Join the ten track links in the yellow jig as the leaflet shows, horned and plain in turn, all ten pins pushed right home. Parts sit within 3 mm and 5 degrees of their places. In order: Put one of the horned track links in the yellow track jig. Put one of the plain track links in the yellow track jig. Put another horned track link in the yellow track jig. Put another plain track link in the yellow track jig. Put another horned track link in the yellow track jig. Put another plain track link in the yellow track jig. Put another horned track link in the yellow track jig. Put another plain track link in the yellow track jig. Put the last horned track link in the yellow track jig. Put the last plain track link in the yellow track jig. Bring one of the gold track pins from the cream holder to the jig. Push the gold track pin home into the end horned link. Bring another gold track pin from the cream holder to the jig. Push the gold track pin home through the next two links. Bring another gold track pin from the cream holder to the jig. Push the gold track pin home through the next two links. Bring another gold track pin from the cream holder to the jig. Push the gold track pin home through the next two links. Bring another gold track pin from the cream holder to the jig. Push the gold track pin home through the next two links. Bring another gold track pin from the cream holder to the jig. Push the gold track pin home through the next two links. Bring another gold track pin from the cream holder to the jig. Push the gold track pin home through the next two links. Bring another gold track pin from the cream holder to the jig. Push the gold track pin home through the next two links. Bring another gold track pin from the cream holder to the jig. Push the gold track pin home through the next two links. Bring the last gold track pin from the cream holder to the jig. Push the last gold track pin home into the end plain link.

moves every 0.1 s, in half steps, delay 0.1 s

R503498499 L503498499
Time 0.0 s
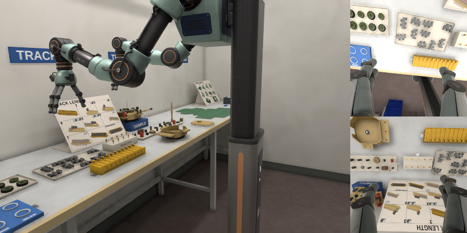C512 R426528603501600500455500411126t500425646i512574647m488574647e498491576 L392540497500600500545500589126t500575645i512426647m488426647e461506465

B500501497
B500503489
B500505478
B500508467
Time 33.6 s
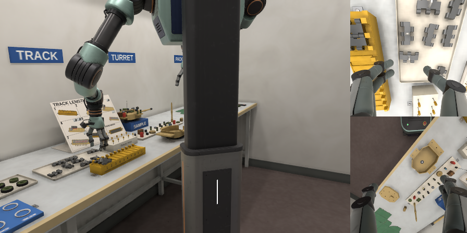C512 R520528641500600499403500477126t500425646i512574647m488574647e546491569 L403595538495600504420494559062t500540646i512461647m488462646e426506465

L500512500
L501502498
hold
hold
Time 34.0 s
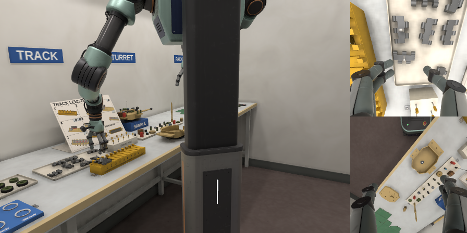C512 R520528641500600499403500477126t500425646i512574647m488574647e546491569 L402598538494600504420493559062t500540646i512461647m488462646e427507466

hold
hold
hold
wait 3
L500512500500502500500
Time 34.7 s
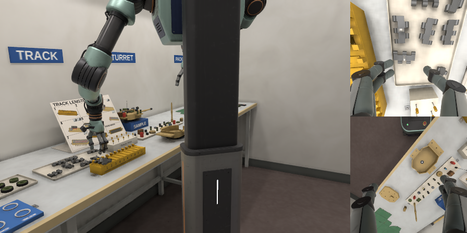C512 R520528641500600499403500477126t500425646i512574647m488574647e546491569 L402598538494600504420493559062t500540646i512461647m488462646e427507466

L498524499
L501528498
L503524499
L499512502
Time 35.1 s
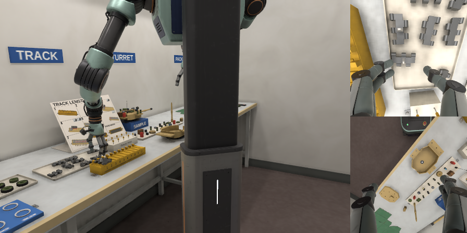C512 R520528641500600499403500477126t500425646i512574647m488574647e546491569 L402604538495600504420493560062t500540646i512461647m488462646e430509469

L494502503
L489498507
L484498512
L483498513i500501500
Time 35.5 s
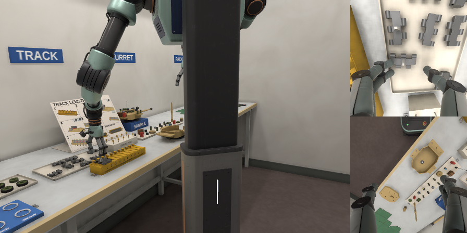C512 R520528641500600499403500477126t500425646i512574647m488574647e546491569 L400604540494600504420493560062t500540646i512461647m488462646e429510471

L485498510
L493494505
L498492499498500499500
L508492482494500494500
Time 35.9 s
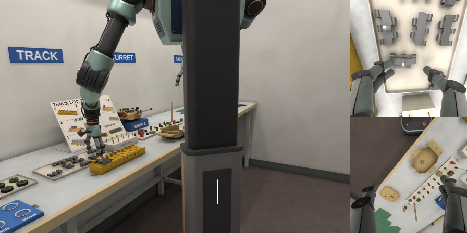C512 R520528641500600499403500477126t500425646i512574647m488574647e546491569 L397604542495600504420493560062t500540646i512461647m488462646e428509473

L511492469493500489500
L509494473
L504496489498500496500
hold
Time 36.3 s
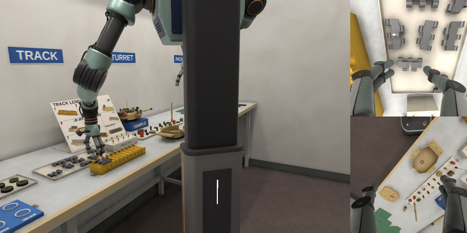C512 R520528641500600499403500477126t500425646i512574647m488574647e546491569 L399603537500600500420500560061t500540646i512461647m488462646e426508471

hold
hold
L499508502
L496516502
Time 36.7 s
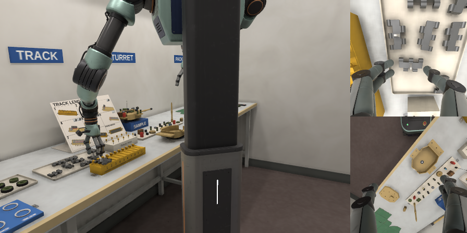C512 R520528641500600499403500477126t500425646i512574647m488574647e546491569 L399603537500600500420500560061t500540646i512461647m488462646e426508472

L497520501
L500516500
L503508499
hold
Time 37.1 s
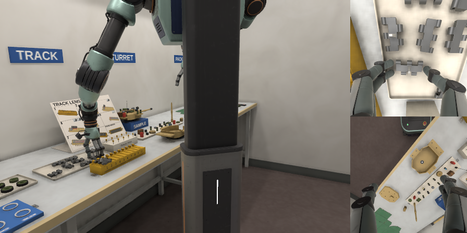C512 R520528641500600499403500477126t500425646i512574647m488574647e546491569 L398607538500600500420501560061t500540646i512461647m488462646e427510475

hold
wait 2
Lt500492500i500508500m500508501
Lt500498500i500501500m500501501
Lt500494499i500505500m500504500
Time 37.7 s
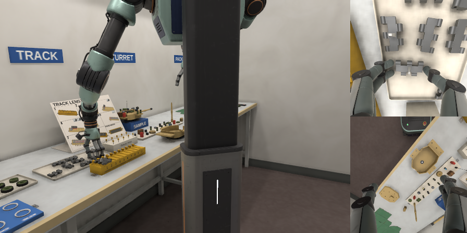C512 R520528641500600499403500477126t500425646i512574647m488574647e546491569 L398607538500600500420501560056t500537646i512464647m488465647e427510475

L501500498t500490498i500508499m500507499
Lt500488497i500510498m500509498
Lt500490498i500510498
Lt500490498i500513498m500506499
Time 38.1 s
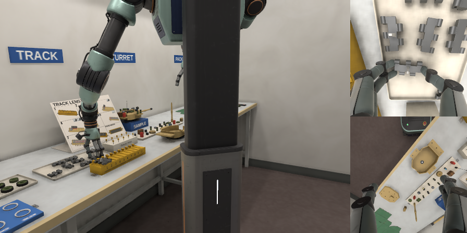C512 R520528641500600499403500477126t500425646i512574647m488574647e546491569 L398608538500600499420501560048t500533645i512464647m488471646e427510475

Lt500490498i500515498m500502500
hold
hold
L501488498i500513498
L501468498
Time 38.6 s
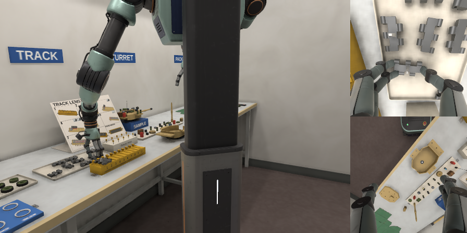C512 R520528641500600499403500477126t500425646i512574647m488574647e546491569 L398607538501600499420501560047t500532645i512465647m488473646e427510474

L505444496i500514498
L509424492
L528426475500496500500
L556448451500490500500
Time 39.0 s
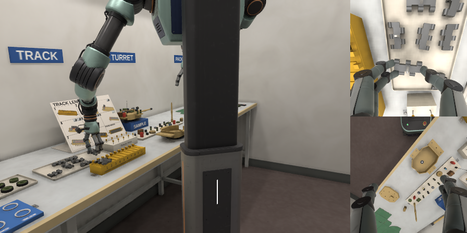C512 R520528641500600499403500477126t500425646i512574647m488574647e546491569 L400594536500600500419500559047t500532645i512465647m488473646e422504465

L577472434498486499500
L589488426498484499500
L588498428498484499500
L581506431498486499500
